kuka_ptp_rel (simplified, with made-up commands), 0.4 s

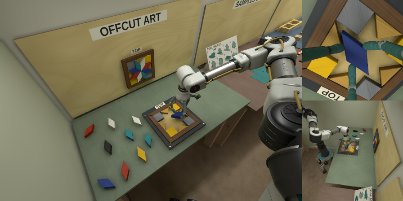R joints 78 109 -100 133 78 -72 -25, 272 -528 76, 0 1 -100, 64 76 1, 39, tips 0 -23 199, 25 13 200, -24 13 199. Torso joints 433. Base. Camera 301 43 788, 18 -66 -73, -98 -21 -5

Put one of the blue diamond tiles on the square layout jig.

PTP_REL {A1 -0.54, A2 0.56, A3 -0.09, A4 0.04, A5 -0.32, A6 0.57, A7 -1.19}
GRIP(24.6)
